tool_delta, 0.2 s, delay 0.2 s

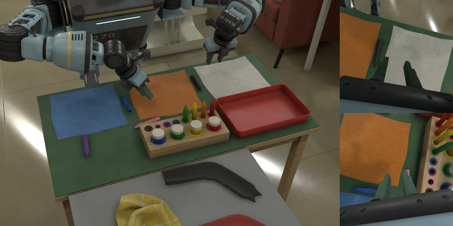R -70 873 1080, 45 88 15, 64 -20 -74, 28. L 183 861 1277, -13 94 32, 94 1 35, 37. Base. Camera 1731, 1 67 75, 100 -1 0

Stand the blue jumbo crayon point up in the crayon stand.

R496475498507489471500 L500500500 B500500500
